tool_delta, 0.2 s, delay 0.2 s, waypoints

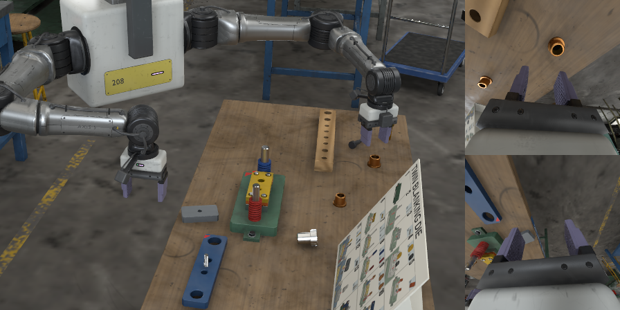R -181 866 1372, 0 100 0, -99 0 17, 72. L 424 897 1728, 0 100 0, 93 0 36, 47. Base. Camera 1003, 1 49 87, 100 -3 0

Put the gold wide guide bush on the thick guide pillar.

R500504500500500500500 L502497502500500500500 B498498500
